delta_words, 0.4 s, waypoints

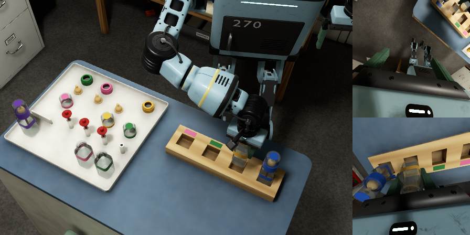R 215 1107 681, -1 100 -1, -88 0 47, 48. L 478 822 862, 0 100 0, -99 0 12, 110. Base. Camera 2019, 0 81 59, 100 0 0

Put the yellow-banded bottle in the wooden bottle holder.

R left 1 down 29 away 1 tipaway 0 close 8 L right 0 tipnear 1 B500500500
